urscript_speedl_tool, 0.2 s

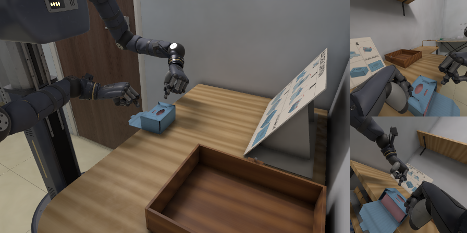R -141 391 746, 62 78 8, 78 -62 4, 0, tips 21 44 80, 17 48 124, 7 44 74, -10 40 66, -22 39 60. L -32 379 796, -37 80 -47, -45 29 84, 0, tips 21 -44 80, 18 -45 124, 6 -43 74, -10 -40 66, -22 -39 60. Base. Camera 478, 0 51 86, 100 0 0

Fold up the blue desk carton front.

speedl(in_tool([0.049, -0.109, -0.023, -0.41, -0.11, -1.05]), a=5) # right
rq_move(255) # right
set_thumb([0.000, 0.000, 0.000]) # right
set_index([0.000, 0.000, 0.000]) # right
set_middle([0.000, 0.000, 0.000]) # right
set_ring([0.000, 0.000, 0.000]) # right
set_little([0.000, 0.000, 0.000]) # right
speedl(in_tool([0.016, -0.034, 0.033, -0.45, 0.17, 0.95]), a=5) # left
rq_move(255) # left
set_thumb([0.000, 0.000, 0.000]) # left
set_index([0.000, 0.000, 0.000]) # left
set_middle([0.000, 0.000, 0.000]) # left
set_ring([0.000, 0.000, 0.000]) # left
set_little([0.000, 0.000, 0.000]) # left
set_base([0.000, 0.000, 0.00])
